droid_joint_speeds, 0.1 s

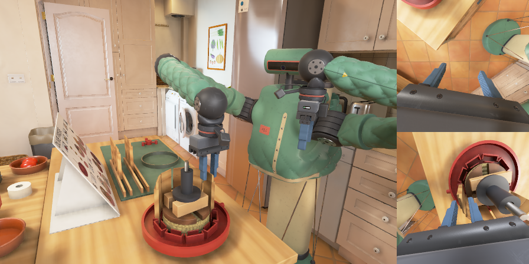R joints 117 9 -106 91 -63 79 -11, 720 186 159, 0 0 -100, 100 -5 0, 26. L joints 126 72 -94 132 118 -105 -8, 493 342 260, 0 0 -100, -94 -34 0, 76. Torso joints 545. Base. Camera 1150 674 476, -60 -75 -28, -79 62 2

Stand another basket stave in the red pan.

[0.13, 0.01, 0.11, -0.11, 0.14, 0.18, -0.07, 0.76, 0.00, 0.00, 0.00, 0.00, 0.00, 0.00, 0.00, 0.31, -0.001, 0.000, 0.000, 0.00]
